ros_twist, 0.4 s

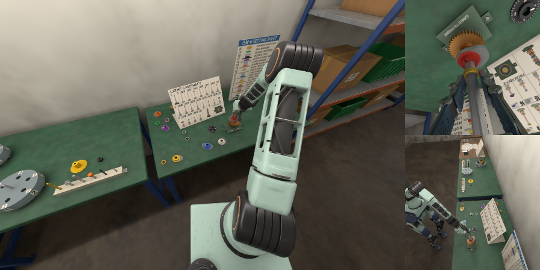R 698 -148 162, 57 -6 -82, 9 100 -1, 29. Base. Camera -4 130 803, 62 -4 -78, -6 -100 0

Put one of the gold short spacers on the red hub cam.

twist: {linear: {x: 0.000, y: 0.000, z: -0.048}, angular: {x: 0.00, y: 0.00, z: 0.00}}
gripper: {position: 0.000}
cmd_vel: {linear: {x: 0.000, y: 0.000}, angular: {z: 0.000}}
